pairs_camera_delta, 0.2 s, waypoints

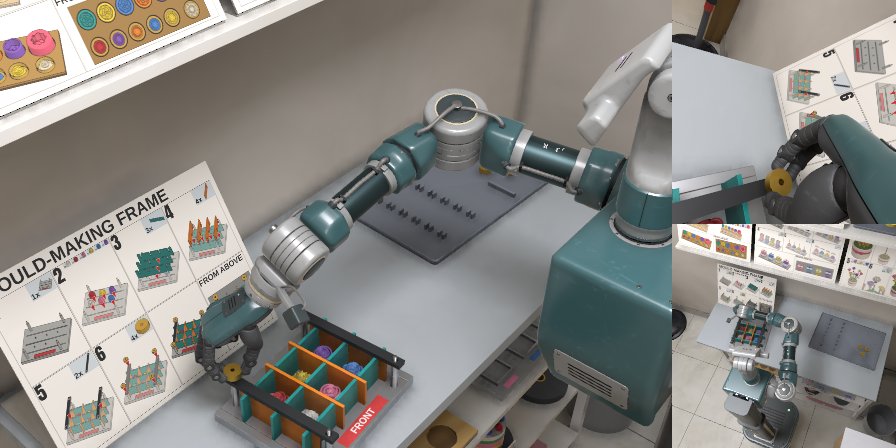R -151 214 1263, 1 79 62, -98 15 -16, 18, tips 16 31 124, 23 64 125, 5 63 124, -9 41 57, -21 41 52. Base. Camera 1034, -1 -79 -61

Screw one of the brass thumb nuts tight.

position x=-1 y=+1 z=-1 rotation rx=+0.1 ry=+21.1 rz=+16.1 grip=-15 thumb thumb_x=+4 thumb_y=+35 thumb_z=-17 index index_x=-2 index_y=-17 index_z=-6 middle middle_x=+0 middle_y=-17 middle_z=-8 ring ring_x=-1 ring_y=+1 ring_z=-1 little little_x=+0 little_y=+1 little_z=-2 | base forward=+0 left=+0 turn_left=+0.0
